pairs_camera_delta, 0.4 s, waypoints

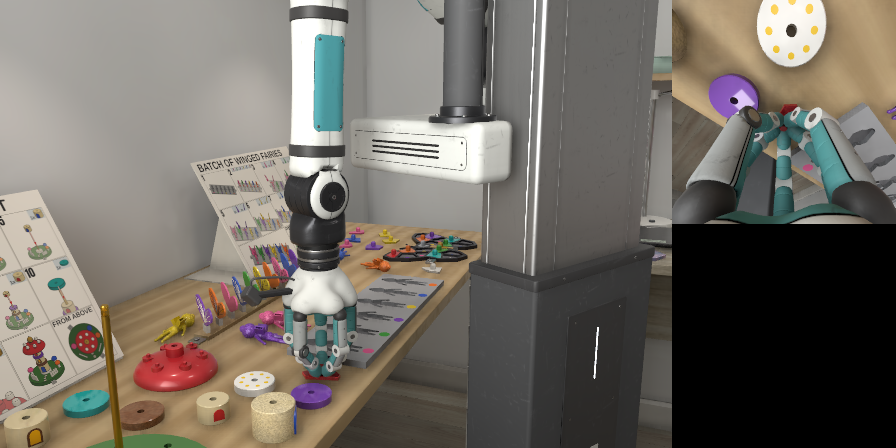R -21 204 893, 2 98 21, 57 -19 80, 7, tips 0 -13 145, 12 -4 145, 6 9 145, -7 9 145, -12 -4 145. Base. Camera 407, -2 -98 -21

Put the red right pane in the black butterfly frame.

position x=-4 y=-52 z=+21 rotation rx=-0.2 ry=+0.6 rz=+0.2 grip=-7 thumb thumb_x=+0 thumb_y=+14 thumb_z=-9 index index_x=-19 index_y=+6 index_z=-13 middle middle_x=-11 middle_y=-16 middle_z=-13 ring ring_x=+11 ring_y=-16 ring_z=-13 little little_x=+19 little_y=+6 little_z=-13 | base forward=+0 left=+0 turn_left=+0.0
